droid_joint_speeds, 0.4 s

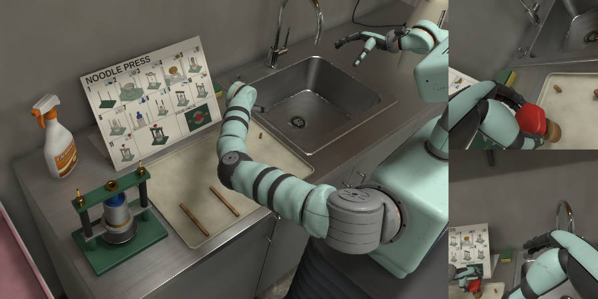R joints -16 92 36 136 -116 51 -98, 396 -274 344, 34 73 -60, 92 -40 3, 81, tips 13 -10 103, 18 89 104, 3 90 105. L joints 70 18 -58 63 70 -66 41, 592 -38 79, 0 0 -100, -82 57 0, 43, tips 13 -13 104, 18 -68 105, 3 -69 105. Torso joints 343. Base. Camera -88 760 996, 47 -53 -71, -69 -72 8

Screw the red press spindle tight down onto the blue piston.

[0.00, 0.00, 0.00, 0.00, 0.00, 0.00, 0.00, 0.00, 0.000, 0.000, 0.000, 0.000, 0.000, 0.000, 0.000, 0.000, 0.000, 0.00, 0.00, 0.00, 0.00, 0.00, 0.00, 0.00, 0.65, -0.001, 0.005, 0.004, 0.002, -0.001, 0.000, 0.001, 0.001, 0.000, 0.000, 0.000, 0.000, 0.000]
